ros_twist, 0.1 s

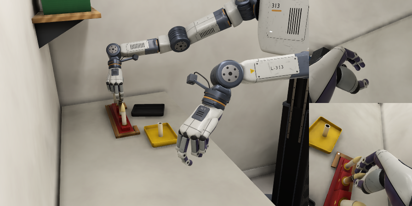R 589 -535 148, 0 0 -100, 54 84 0, 10, tips 15 33 124, 24 59 125, 5 59 125, -10 42 56, -22 42 51. L 772 158 228, 0 0 -100, -100 -5 0, 30, tips 15 -24 125, 24 -69 125, 6 -69 125, -10 -40 66, -22 -39 59. Base. Camera 1228 636 648, -54 -75 -38, -80 60 -5

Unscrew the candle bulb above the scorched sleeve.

right_twist: {linear: {x: 0.000, y: 0.002, z: 0.003}, angular: {x: 0.00, y: -0.01, z: -0.26}}
right_gripper: {position: 0.012}
right_thumb: {thumb_x: -0.001, thumb_y: -0.044, thumb_z: 0.006}
right_index: {index_x: 0.003, index_y: 0.027, index_z: 0.005}
right_middle: {middle_x: 0.000, middle_y: 0.025, middle_z: 0.005}
right_ring: {ring_x: 0.000, ring_y: 0.000, ring_z: 0.000}
right_little: {little_x: 0.000, little_y: 0.000, little_z: 0.000}
left_twist: {linear: {x: 0.000, y: 0.000, z: 0.000}, angular: {x: 0.00, y: 0.00, z: 0.00}}
left_gripper: {position: 0.030}
left_thumb: {thumb_x: 0.000, thumb_y: 0.000, thumb_z: 0.000}
left_index: {index_x: 0.000, index_y: 0.000, index_z: 0.000}
left_middle: {middle_x: 0.000, middle_y: 0.000, middle_z: 0.000}
left_ring: {ring_x: 0.000, ring_y: 0.000, ring_z: 0.000}
left_little: {little_x: 0.000, little_y: 0.000, little_z: 0.000}
cmd_vel: {linear: {x: 0.000, y: 0.000}, angular: {z: 0.00}}
